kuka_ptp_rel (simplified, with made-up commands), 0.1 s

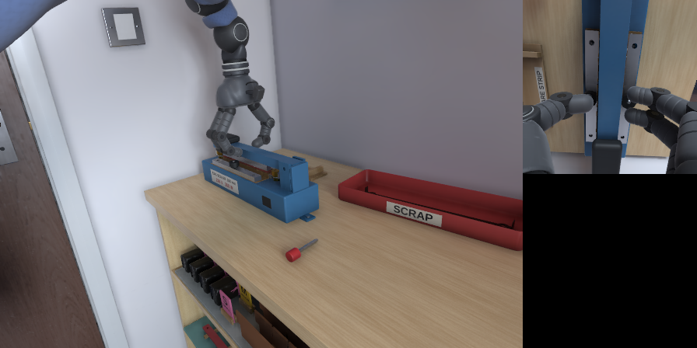R joints 125 9 -115 100 -67 30 2, 717 89 106, 0 -1 -100, -100 5 0, 40, tips 0 -32 158, 15 31 160, -15 31 160. Torso joints 456. Camera 263 -570 339, 56 75 -35, 77 -62 -10

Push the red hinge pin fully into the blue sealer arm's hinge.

PTP_REL {A1 0.61, A2 1.47, A3 0.58, A4 1.32, A5 -0.77, A6 0.20, A7 2.26}
GRIP(40.5)
